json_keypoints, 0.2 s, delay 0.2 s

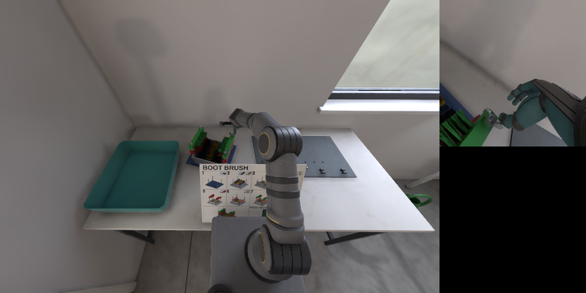R 651 61 145, 3 0 -100, 96 -27 2, 30, tips 16 21 104, 20 64 105, 5 64 105. Base. Head 0 50. Camera 18 159 749, 64 0 -77, 0 -100 0
{"arm": {"points": [647.4, 60.7, 265.0, 626.6, 67.5, 144.4, 674.6, 54.0, 145.6], "thumb": [16.1, 21.5, 103.5], "index": [20.4, 63.9, 105.5], "middle": [5.0, 64.0, 104.8]}, "base": [0.0, 0.0, 0.000], "head": [0.000, 0.871]}

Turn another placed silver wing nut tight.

{"arm": {"points": [630.8, 83.2, 263.7, 605.5, 87.7, 143.1, 661.6, 78.2, 144.4], "thumb": [9.6, 13.8, 104.5], "index": [20.4, 63.9, 105.4], "middle": [4.9, 64.9, 104.8]}, "base": [-0.1, 0.0, 0.000]}
